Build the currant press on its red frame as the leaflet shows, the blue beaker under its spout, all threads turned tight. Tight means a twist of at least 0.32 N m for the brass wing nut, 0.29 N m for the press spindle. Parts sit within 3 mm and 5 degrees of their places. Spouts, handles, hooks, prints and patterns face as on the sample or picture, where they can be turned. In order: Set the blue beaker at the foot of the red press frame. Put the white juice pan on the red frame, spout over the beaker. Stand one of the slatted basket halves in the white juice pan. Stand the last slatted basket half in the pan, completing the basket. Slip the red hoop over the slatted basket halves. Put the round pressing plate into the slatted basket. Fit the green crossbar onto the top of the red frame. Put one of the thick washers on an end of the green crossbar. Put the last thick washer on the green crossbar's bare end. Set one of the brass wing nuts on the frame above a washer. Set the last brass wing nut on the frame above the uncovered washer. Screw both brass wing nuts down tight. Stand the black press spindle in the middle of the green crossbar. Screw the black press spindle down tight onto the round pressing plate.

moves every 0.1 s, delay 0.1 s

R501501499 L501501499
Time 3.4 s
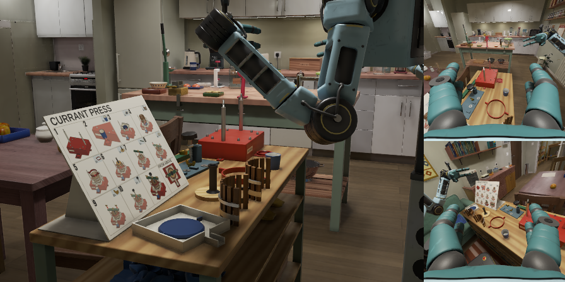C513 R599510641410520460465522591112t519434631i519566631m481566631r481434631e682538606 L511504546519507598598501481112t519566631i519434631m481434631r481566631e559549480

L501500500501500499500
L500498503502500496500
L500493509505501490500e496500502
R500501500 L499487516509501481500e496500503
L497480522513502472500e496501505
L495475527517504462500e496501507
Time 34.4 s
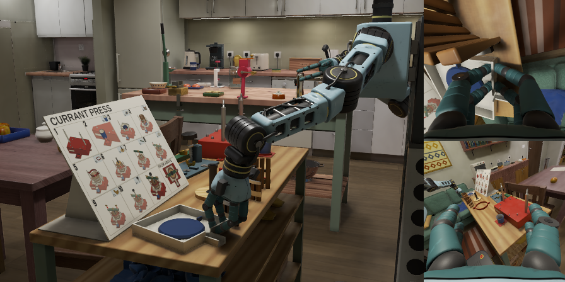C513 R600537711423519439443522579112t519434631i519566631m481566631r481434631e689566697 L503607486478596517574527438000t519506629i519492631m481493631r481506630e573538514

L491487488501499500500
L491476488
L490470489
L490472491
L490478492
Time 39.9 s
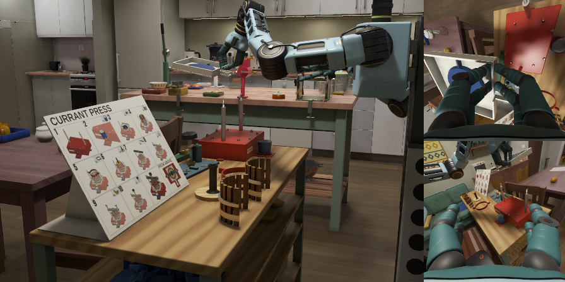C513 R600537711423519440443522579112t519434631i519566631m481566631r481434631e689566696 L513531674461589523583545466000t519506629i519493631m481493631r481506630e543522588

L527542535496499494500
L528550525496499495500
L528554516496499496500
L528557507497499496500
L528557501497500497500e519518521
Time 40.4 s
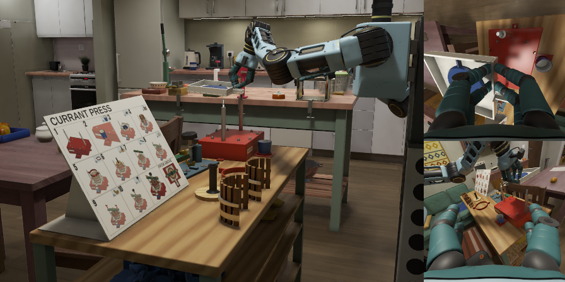C513 R600537711423519440443522579112t519434631i519566631m481566631r481434631e689566696 L525551688468593516587536465000t519506630i519493631m481493631r481506630e550527602

L527558495497500497500e517519516
L526557491497500498500e516519512
L523553488
L521547488499500499500
L518539488
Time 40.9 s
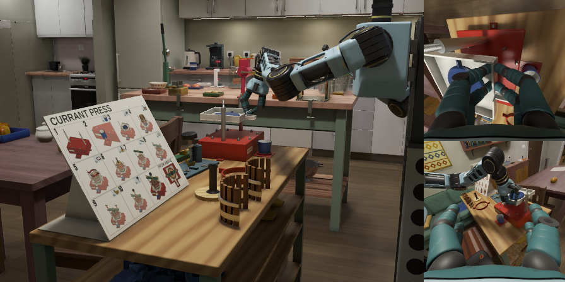C513 R600537711423519439443522579112t519434631i519566631m481566631r481434631e689566696 L536576686471595512588531464000t519506630i519493631m481493631r481506630e553540600

L515531489
L509519492
hold
hold
Lt500476486i500542460m500541462
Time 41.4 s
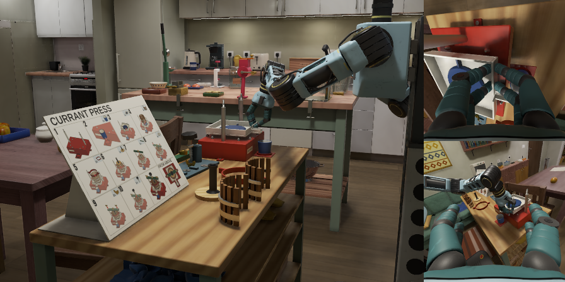C513 R600537711423519439443522579112t519434631i519566631m481566631r481434631e689566696 L541586684472595512588531464000t519506630i519493631m481493631r481506630e555547596

hold
L501501498499500500500
L501505498
L501510498498499501500
L501514497
L501514497
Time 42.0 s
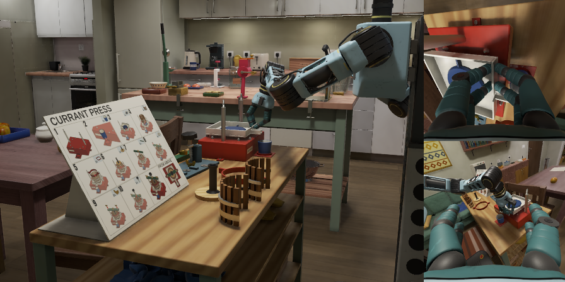C513 R600537711423519439443522579112t519434631i519566631m481566631r481434631e689566696 L541587684472595510588530464000t519506630i519493631m481493631r481506630e556547597

L501510497
hold
hold
hold
L500505498500500499500t500482490i500535472m500534474r500470480
Lt500493497i500514493m500513493r500489495
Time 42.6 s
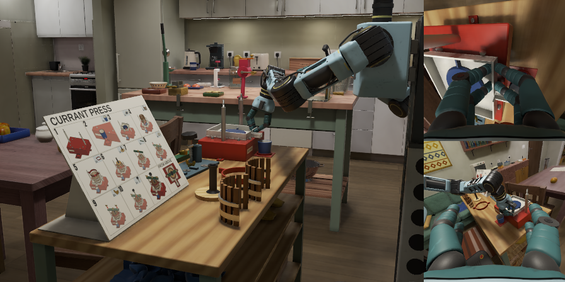C513 R600537711423519440443522579112t519434631i519566631m481566631r481434631e689566696 L541590684471595509588530464000t519506630i519493631m481493630r481506630e557548597

Lt500501500i500499500m500499500r500501500
L500503498t500503500i500497500m500497500r500503500
L500494498t500505500i500496500m500496500r500505500
L500482496t500509501i500493500m500493500r500509501
L497468488502499499500t500509501r500510501
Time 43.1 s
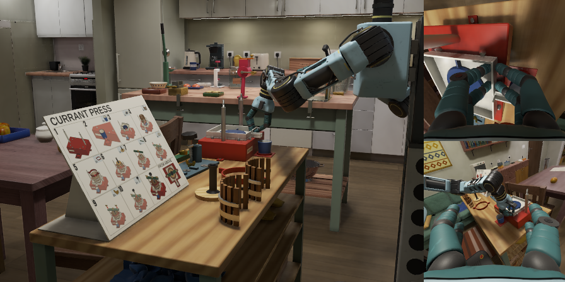C513 R600537711423519439443522579112t519434631i519566631m481566631r481434631e689566696 L541590684472595509589530464004t519509630i519489631m481489631r481510630e557548597

L494459478504497499500t500505501i500496500r500505501
L489454464507494498500e488488490
L486453454510492497500
L482456446513490496500
L481461441516488496500e489497461
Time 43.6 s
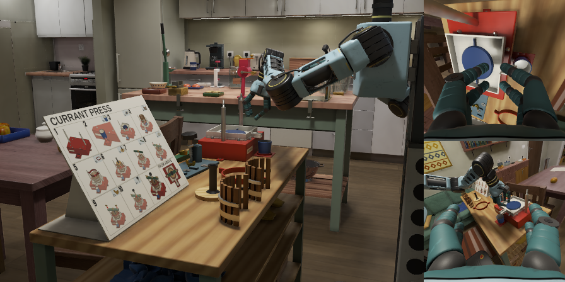C513 R600537711423519439443522579112t519434631i519566631m481566631r481434631e689566696 L537572674473595515591531471017t519517631i519484631m481483631r481517631e551546587

L480466437517487495500e491495453
L480471434518486494500e496496450
L480476432517487493500
L481481430515487493500
L481486428511489493500
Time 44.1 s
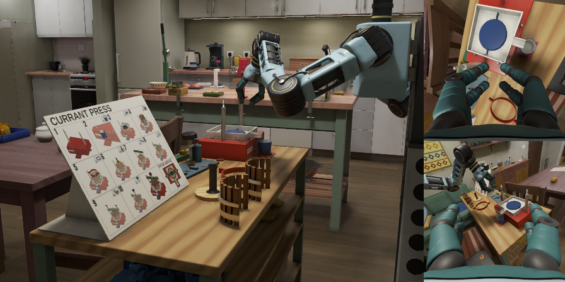C513 R600537711423519439443522579112t519434631i519566631m481566631r481434631e689566696 L529556647474590535596528497017t519517631i519484631m481483631r481517631e549547557

L482491427508491494500
L484498426504493494500
L487505425501494495500
L492513424497496494500
L496520424495498494500e527485464
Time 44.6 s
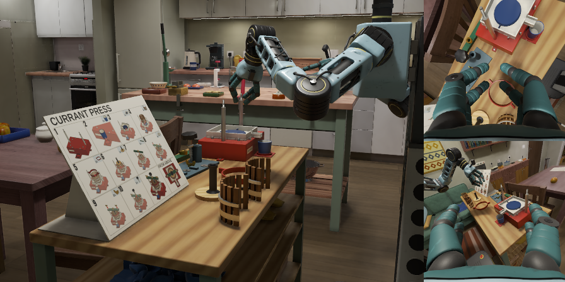C513 R600537711423519439443522579112t519434631i519566631m481566631r481434631e689566696 L521551617476588542597520513017t519517631i519484631m481483631r481517631e561544528

L500525426495499493500e529485469
L503529429495500492500e530488474
L504531431496500491500e529494481
L504533433496500491500e527505489
L504534434497500491500
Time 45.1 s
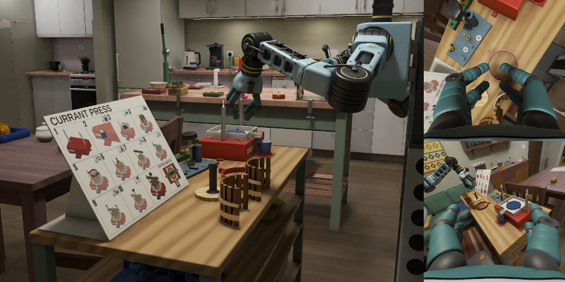C513 R600537711423519439443522579112t519434631i519566631m481566631r481434631e689566696 L520561585485592535598511513017t519517631i519484631m481483631r481517631e579538511

L504535436498500492500
L505534439499500494500
L505532444499500495500
L503527453
L502521465
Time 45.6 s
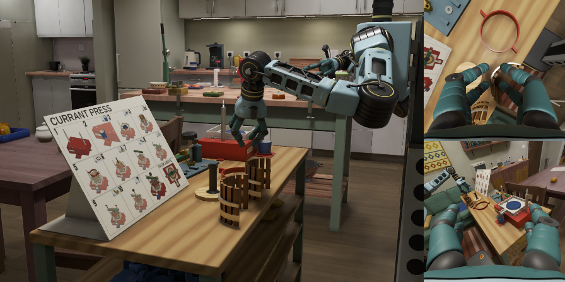C513 R600537711423519439443522579112t519434631i519566631m481566631r481434631e689566696 L523575558495594534599501513017t519517631i519484631m481483631r481517631e594547510

L501513479
hold
L499503496
hold
hold
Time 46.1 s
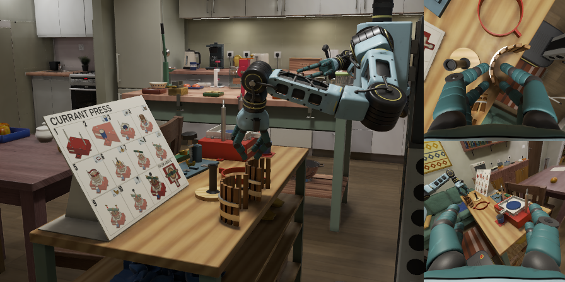C513 R600537711423519439443522579112t519434631i519566631m481566631r481434631e689566696 L524580550496594533599500513017t519517631i519484631m481483631r481517631e597548510

L498509499t500504500i500495500m500496500r500504500
L498516500499500500500
L498524501i500496500
L498527500
L498526499
L498521498
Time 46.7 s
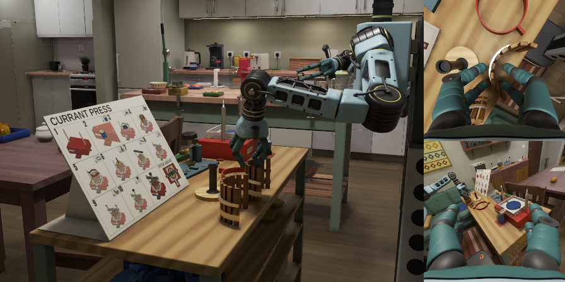C513 R600537711423519439443522579112t519434631i519566631m481566631r481434631e689566696 L523587550496595532599500513025t519521631i519479631m481479631r481520631e597549511

L498514498
hold
L499503499
hold
hold
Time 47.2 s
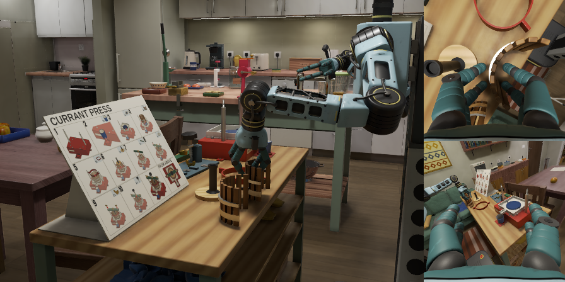C513 R600537711423519439443522579112t519434631i519566631m481566631r481434631e689566696 L523592550496595532599500513026t519521631i519479631m481479631r481521631e598550512

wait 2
Lt500495500i500505500m500505500r500495500
hold
Lt500495500i500505500m500505500r500495500
Lt500495500i500505500m500505500r500495500
Lt500495500i500505500m500505500r500495500
Lt500495500i500505500m500505500r500495500
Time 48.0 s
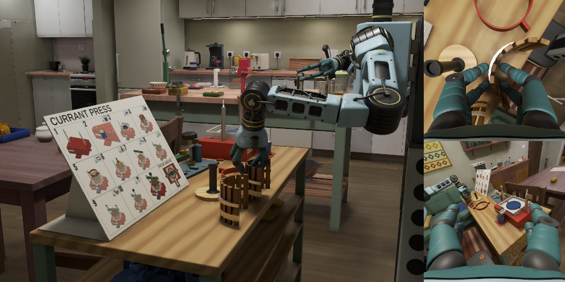C513 R600537711423519439443522579112t519434631i519566631m481566631r481434631e689566696 L523592550496595532599500513014t519515631i519484631m481485631r481515631e598550512

Lt500495500i500505500m500505500r500495500
Lt500495500i500505500m500505500r500495500
Lt500499500i500501500m500501500r500497500
Lt500494497i500510496m500509496r500491496
Lt500488494i500519491m500518491r500482491
